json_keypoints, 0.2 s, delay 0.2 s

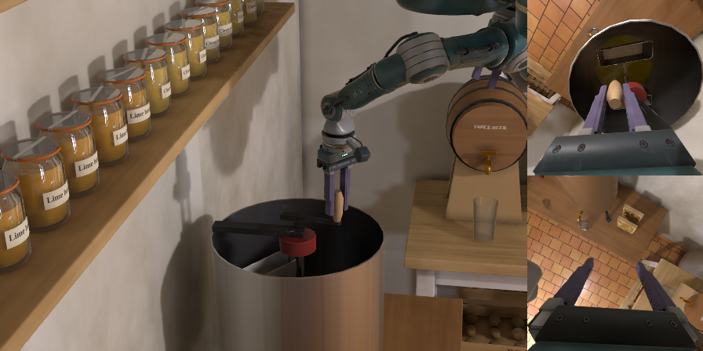R 283 -6 1462, 9 31 -95, 93 -37 -4, 80. L 197 498 1300, 5 0 -100, -8 100 -1, 28. Camera -1153 1504 2104, 78 -48 -40, -54 -84 -4
{"right": {"points": [272.4, -43.4, 1575.3, 236.4, 12.7, 1463.7, 329.1, -24.7, 1459.9]}, "left": {"points": [191.1, 498.9, 1419.9, 194.8, 522.4, 1299.8, 198.5, 474.6, 1300.2]}}

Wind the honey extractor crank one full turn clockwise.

{"right": {"points": [272.3, -43.2, 1575.3, 236.3, 12.9, 1463.6, 329.0, -24.5, 1459.8]}, "left": {"points": [188.2, 550.9, 1418.8, 183.6, 577.8, 1299.9, 163.8, 538.6, 1300.0]}}
